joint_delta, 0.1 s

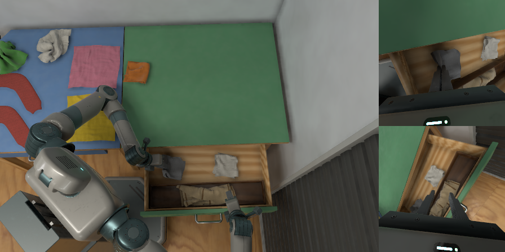R joints 67 91 -85 129 84 -44 61, 461 -390 881, 36 39 -85, -32 -80 -50, 46. L joints 48 20 -97 131 22 -89 151, 374 -48 727, 33 -31 -89, 61 -65 45, 2. Torso joints 685. Base. Camera 191 -387 2357, 24 23 -94, 71 -71 1

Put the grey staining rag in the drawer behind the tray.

L497501499499511494498498 B500500500
